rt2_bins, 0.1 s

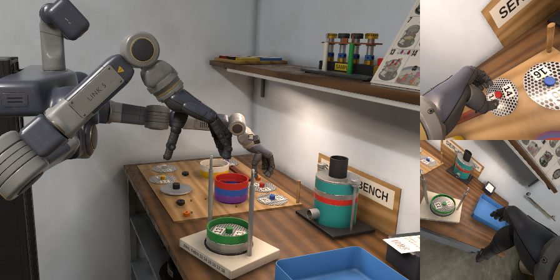R 339 -431 355, 0 0 -100, 100 0 0, 96, tips 15 -12 123, 21 106 124, 4 106 125, -13 107 122, -28 104 102. L 759 235 64, 0 0 -100, -98 -18 0, 38, tips 15 -20 124, 21 -73 126, 4 -73 125, -12 -74 122, -28 -76 109. Base. Camera 152 -1256 589, 25 94 -24, 97 -25 2

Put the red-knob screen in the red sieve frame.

0 128 128 128 128 128 128 0 128 128 128 128 128 128 128 128 128 128 128 128 128 128 128 128 128 121 128 128 128 164 129 125 128 128 129 128 128 128 128 128 130 128 128 130 128 128 128 128
